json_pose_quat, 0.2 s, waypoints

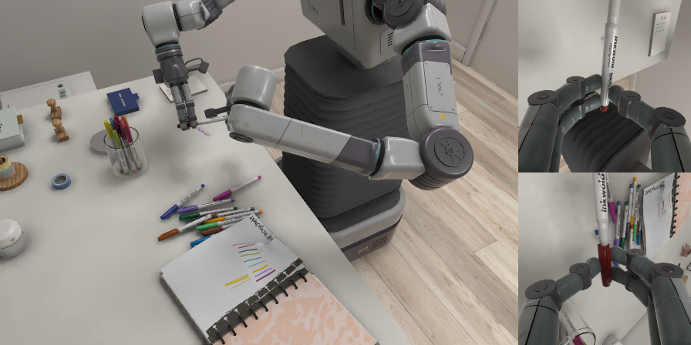R 602 138 886, 6 64 -77, 7 76 64, 5, tips 0 -11 145, 12 11 146, -12 11 146. L 495 158 881, -5 -64 -76, -7 -76 65, 4, tips 0 11 144, 12 -9 146, -12 -10 146. Camera 800 910 1530, -31 -62 -72, -89 45 0
{"right": {"position": [0.602, 0.138, 0.886], "rotation": [0.016, 0.042, 0.939, 0.342], "gripper": 0.005, "thumb": [0.000, -0.011, 0.145], "index": [0.012, 0.011, 0.146], "middle": [-0.012, 0.011, 0.146]}, "left": {"position": [0.495, 0.158, 0.881], "rotation": [0.344, 0.938, -0.044, -0.013], "gripper": 0.004, "thumb": [0.000, 0.011, 0.144], "index": [0.012, -0.009, 0.146], "middle": [-0.012, -0.010, 0.146]}}

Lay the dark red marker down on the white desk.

{"right": {"position": [0.620, 0.136, 0.888], "rotation": [0.017, 0.046, 0.940, 0.339], "gripper": 0.000, "thumb": [0.000, 0.011, 0.133], "index": [0.012, -0.006, 0.138], "middle": [-0.012, -0.005, 0.138]}, "left": {"position": [0.487, 0.159, 0.881], "rotation": [0.337, 0.941, -0.043, -0.013], "gripper": 0.000, "thumb": [0.000, -0.011, 0.133], "index": [0.012, 0.010, 0.137], "middle": [-0.012, 0.009, 0.137]}}
